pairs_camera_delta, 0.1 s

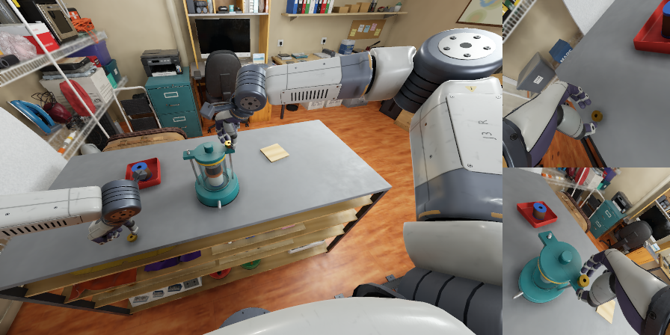R -75 -83 551, 0 70 71, -61 -56 56, 32, tips 14 23 124, 24 70 126, 6 70 125, -10 40 66, -21 39 59. L -393 200 523, 1 71 71, 100 -1 0, 37, tips 15 -21 125, 23 -73 125, 6 -73 125, -10 -40 66, -21 -39 60. Base. Camera 568, 0 -70 -71

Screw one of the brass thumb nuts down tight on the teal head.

R: position x=+1 y=+0 z=+2 rotation rx=-0.5 ry=-16.2 rz=-16.3 grip=+1 thumb thumb_x=+0 thumb_y=+0 thumb_z=+0 index index_x=+0 index_y=+0 index_z=+0 middle middle_x=+0 middle_y=+1 middle_z=+0 ring ring_x=+0 ring_y=+0 ring_z=-1 little little_x=+0 little_y=+0 little_z=+0 | L: position x=+0 y=+0 z=+0 grip=+1 thumb thumb_x=+0 thumb_y=+1 thumb_z=-1 index index_x=+0 index_y=+0 index_z=+0 middle middle_x=+0 middle_y=+0 middle_z=+0 ring ring_x=+0 ring_y=+0 ring_z=-1 little little_x=-1 little_y=+0 little_z=-1
